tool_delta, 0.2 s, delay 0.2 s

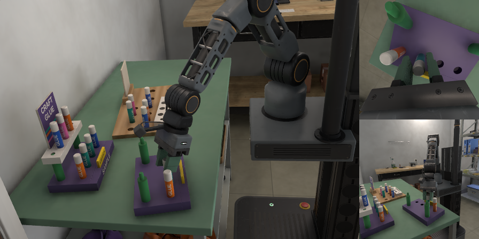R -94 585 784, -32 92 -22, -56 0 83, 30. Base. Camera 678, -5 49 87, 100 10 0

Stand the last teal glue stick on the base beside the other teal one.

R522519414497500506500 B500500500
